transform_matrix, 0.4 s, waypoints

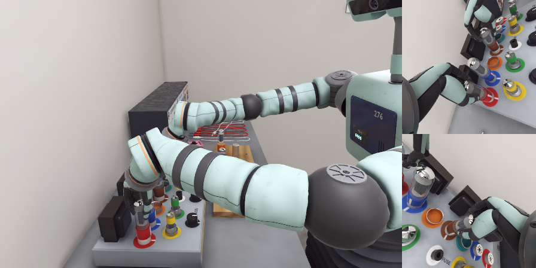R 661 -19 131, 0 1 -100, 100 -7 0, 29, tips 13 17 104, 18 58 105, 3 58 105. L 662 146 138, -1 -1 -100, -74 67 0, 21, tips 12 -20 104, 16 -54 105, 2 -53 105. Base. Camera 493 615 494, 6 -94 -35, -100 -5 -3
right matrix: 0.068 0.998 -0.001 0.661 0.998 -0.068 0.009 -0.019 0.008 -0.001 -1.000 0.131; gripper: 0.029; thumb: 0.013 0.017 0.104; index: 0.018 0.058 0.105; middle: 0.003 0.058 0.105
left matrix: -0.673 -0.740 -0.008 0.662 -0.740 0.673 -0.007 0.146 0.010 0.002 -1.000 0.138; gripper: 0.021; thumb: 0.012 -0.020 0.104; index: 0.016 -0.054 0.105; middle: 0.002 -0.053 0.105
base: 0.000 0.000 0.000

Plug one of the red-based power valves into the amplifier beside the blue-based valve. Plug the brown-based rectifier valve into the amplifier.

right matrix: 0.066 0.998 0.002 0.663 0.998 -0.066 0.003 -0.020 0.003 0.002 -1.000 0.129; gripper: 0.032; thumb: 0.013 0.015 0.104; index: 0.018 0.061 0.105; middle: 0.003 0.060 0.105
left matrix: -0.667 -0.745 -0.012 0.664 -0.745 0.667 -0.009 0.147 0.014 0.003 -1.000 0.136; gripper: 0.025; thumb: 0.012 -0.018 0.104; index: 0.016 -0.057 0.105; middle: 0.003 -0.056 0.105
